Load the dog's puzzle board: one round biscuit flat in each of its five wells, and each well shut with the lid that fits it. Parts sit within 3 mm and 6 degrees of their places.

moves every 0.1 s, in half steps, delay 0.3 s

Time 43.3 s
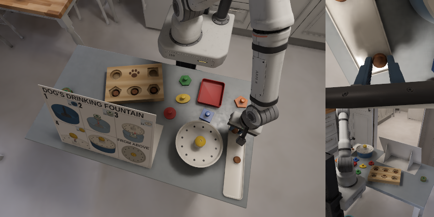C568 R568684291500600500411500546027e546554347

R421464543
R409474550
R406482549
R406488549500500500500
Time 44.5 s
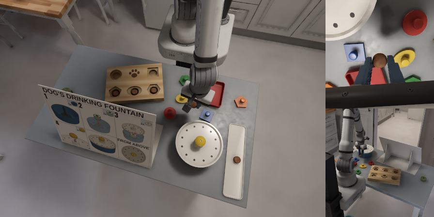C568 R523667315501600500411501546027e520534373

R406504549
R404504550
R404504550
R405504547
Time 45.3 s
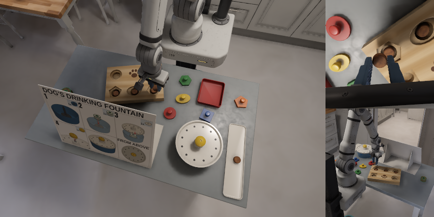C568 R479669338500600500411501546027e504532383

R403508548
R403510548500500500500
R405512547
R414512543
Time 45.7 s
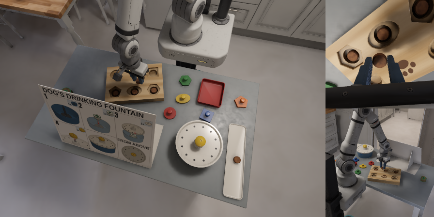C568 R462670347500600500411500546027e494533385

R426510536
R445508525
R461508517
R480506509
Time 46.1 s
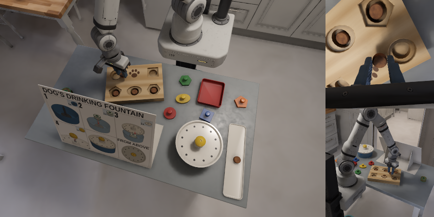C568 R442672358501600499411501546027e483536388

hold
hold
hold
R500508500
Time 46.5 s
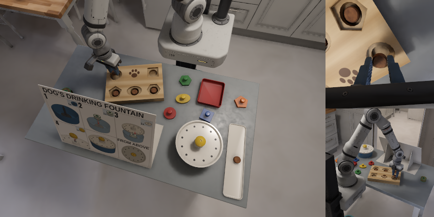C568 R431674363500600500411501546027e477539389

R501516502
R501526502
R500530500
R500526500
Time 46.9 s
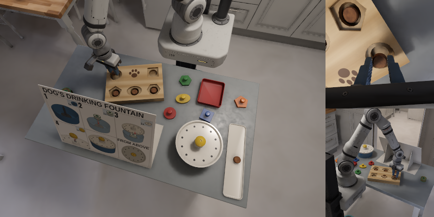C568 R431675363500600500411500546027e477539388

R500518500
hold
hold
hold
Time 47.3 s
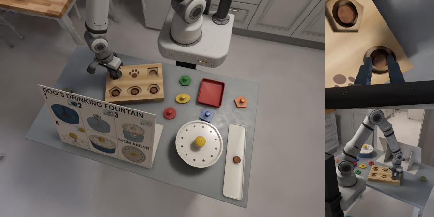C568 R431681363500600500411500546027e473542386

R500500500500500500503
hold
hold
hold
R500488500
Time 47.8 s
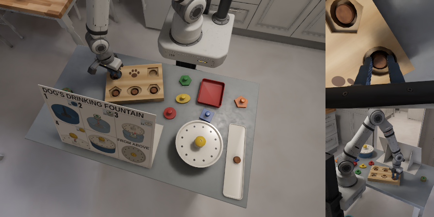C568 R431682363500600500411500546027e472542386

R500470500
R513462495
R537464484
R562474471
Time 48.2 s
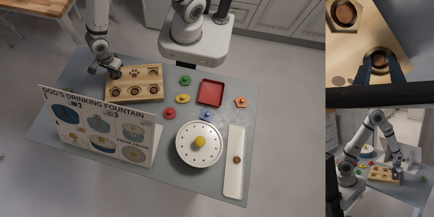C568 R431681363500600500411500546030e473542386

R579484461
R591492457
R595498457
R595502457
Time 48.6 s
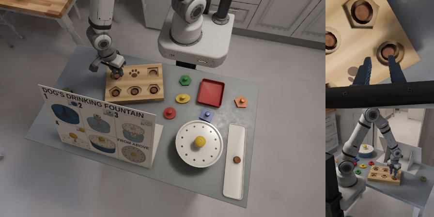C568 R438674360500600500411500546030e482537388

R594504455
R589508458
R578510464
R562510471
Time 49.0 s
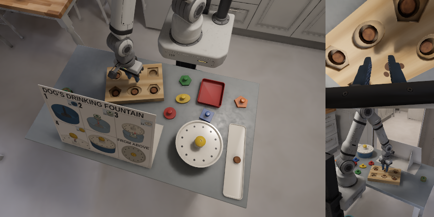C568 R458673351500600500411500546030e492534384

R544508480
R527506487
R511504494500500500500
R502502499
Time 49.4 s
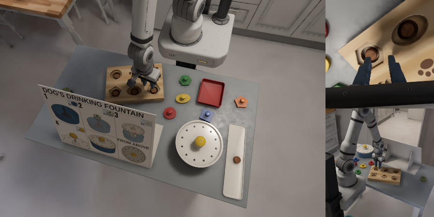C568 R475675343500600500411500546030e499534380

hold
hold
R501510502500500500470
R499522503
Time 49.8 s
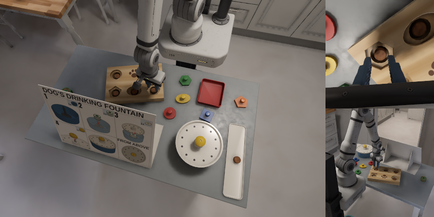C568 R478676341500600500411500546030e500534378

R498526501
R500524500
R500520500
R500514500
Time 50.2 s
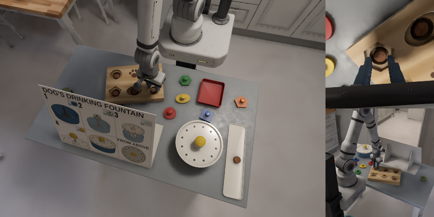C568 R478679341500600500411500546023e499535376

R500506500
hold
hold
R499500498
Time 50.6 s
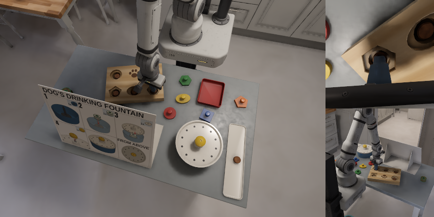C568 R478682341500600500411500546000e497537372

R500500496
R500502496
hold
hold
hold
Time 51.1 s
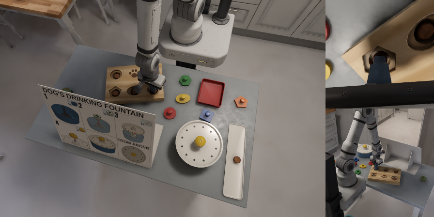C568 R478682341500600500411500546000e497537372

R499480498
R501458497
R507442492
R514438479
R526446452
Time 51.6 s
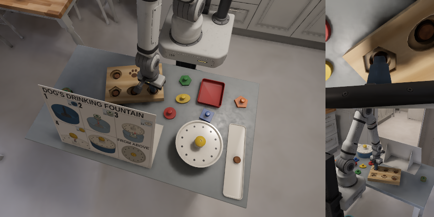C568 R478681340500600500411500546000e497537373

R537460430
R538482424
R536498432
R527508449
